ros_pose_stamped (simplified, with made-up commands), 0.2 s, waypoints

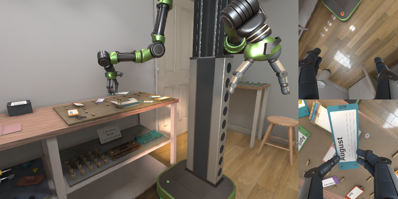R 388 -421 124, -8 0 -100, 81 58 -6, 39, tips 0 -28 145, 12 28 147, -12 28 147. L 322 391 214, 0 0 -100, -58 82 0, 126, tips 0 75 145, 12 -74 147, -12 -74 147. Base. Camera 872 527 295, -63 -74 -22, -76 65 -3
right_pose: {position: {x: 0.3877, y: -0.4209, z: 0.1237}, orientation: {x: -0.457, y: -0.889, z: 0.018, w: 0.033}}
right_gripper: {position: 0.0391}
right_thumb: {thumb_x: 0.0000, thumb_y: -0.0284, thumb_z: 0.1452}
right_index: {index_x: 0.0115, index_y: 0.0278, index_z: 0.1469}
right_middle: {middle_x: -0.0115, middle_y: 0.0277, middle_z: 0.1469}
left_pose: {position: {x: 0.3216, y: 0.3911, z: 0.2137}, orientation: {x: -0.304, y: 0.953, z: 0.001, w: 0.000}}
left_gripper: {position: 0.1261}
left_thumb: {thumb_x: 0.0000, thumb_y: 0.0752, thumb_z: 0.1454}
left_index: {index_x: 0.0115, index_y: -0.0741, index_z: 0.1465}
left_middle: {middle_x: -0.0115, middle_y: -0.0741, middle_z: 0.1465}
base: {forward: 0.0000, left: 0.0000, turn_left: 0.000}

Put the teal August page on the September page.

right_pose: {position: {x: 0.3848, y: -0.4198, z: 0.1241}, orientation: {x: -0.224, y: -0.974, z: 0.010, w: 0.039}}
right_gripper: {position: 0.0244}
right_thumb: {thumb_x: 0.0000, thumb_y: -0.0173, thumb_z: 0.1423}
right_index: {index_x: 0.0115, index_y: 0.0181, index_z: 0.1448}
right_middle: {middle_x: -0.0115, middle_y: 0.0170, middle_z: 0.1441}
left_pose: {position: {x: 0.3215, y: 0.3911, z: 0.2138}, orientation: {x: -0.304, y: 0.953, z: 0.001, w: 0.000}}
